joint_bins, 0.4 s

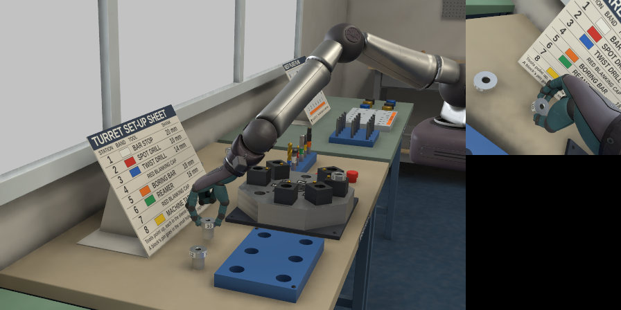R joints -39 72 33 61 96 -43 -95, 501 548 63, 0 0 -100, 94 34 0, 30, tips 15 24 124, 25 68 125, 6 69 125, -10 40 61, -21 40 55. Torso joints 741. Base. Camera -185 1636 590, 48 -83 -27, -86 -50 2

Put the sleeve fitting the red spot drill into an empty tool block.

145 79 128 195 124 138 149 40 128 128 128 128 128 128 128 128 128 128 128 126 128 129 126 128 128 128 128
